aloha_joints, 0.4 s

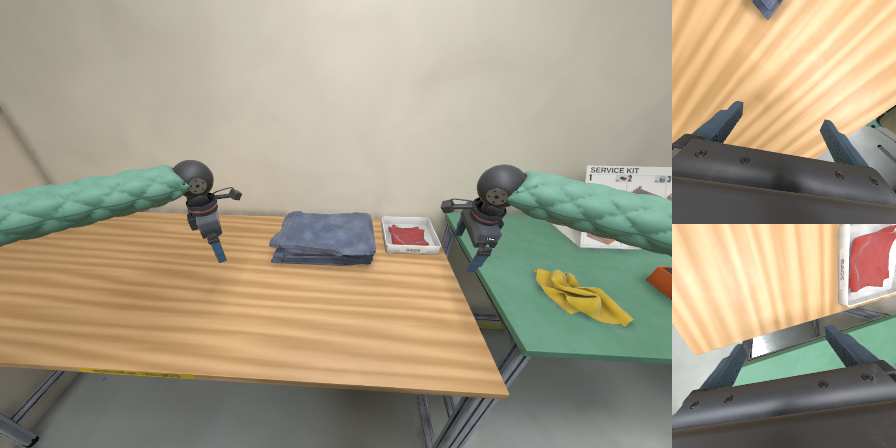R joints 87 64 -86 121 79 -85 -32, 697 -312 1021, 23 0 -97, 97 0 23, 110. L joints 91 66 -91 115 86 -86 -11, 706 368 1002, 9 0 -100, -87 -49 -8, 109. Torso joints 670. Base. Head 3 33. Camera 150 5 1449, 83 4 -55, 5 -100 0
[1.580, 1.152, -1.592, 2.010, 1.497, -1.493, -0.195, 0.99, 1.527, 1.115, -1.498, 2.118, 1.372, -1.485, -0.562, 1.00, 0.670, 0.000, 0.000, 0.000, 0.052, 0.574]

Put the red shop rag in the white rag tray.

[1.580, 1.151, -1.592, 2.009, 1.497, -1.494, -0.195, 0.99, 1.523, 1.129, -1.493, 2.130, 1.390, -1.488, -0.566, 1.00, 0.670, 0.000, 0.000, 0.000, 0.051, 0.574]
